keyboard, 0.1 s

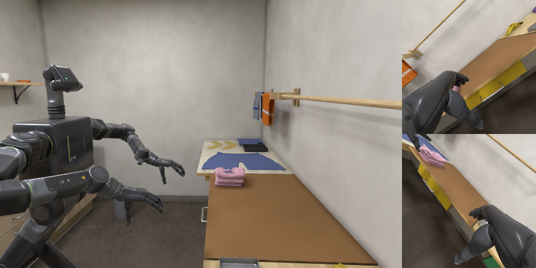R -212 437 807, 24 97 10, 89 -26 37, 96, tips 15 -12 123, 21 103 125, 4 106 126, -13 106 122, -28 104 102. L -157 471 1263, 43 90 -6, -89 44 12, 96, tips 15 10 124, 21 -104 125, 4 -104 126, -13 -105 122, -28 -102 104. Base. Camera 1390, 0 18 98, 100 1 0

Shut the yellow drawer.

R> a1 L> a1 r1
